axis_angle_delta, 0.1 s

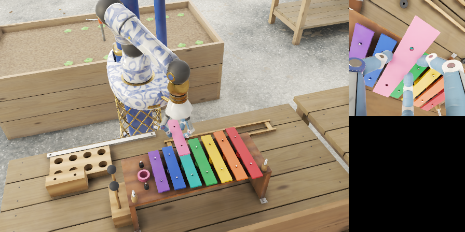R 539 72 254, 2 -1 -100, 0 100 -1, 40, tips 0 -34 147, 19 15 144, -19 15 144. Base. Camera 1298 -126 1040, -72 17 -67, 26 97 -3

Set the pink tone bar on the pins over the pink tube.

position: 2.8 -5.4 0.6; rotation: -0.86 -0.47 -0.20 0.4; gripper: 2.5; thumb: 0.0 1.2 -0.3; index: -0.4 -0.7 -0.2; middle: 0.4 -0.6 -0.2
base: 0.0 0.0 0.0
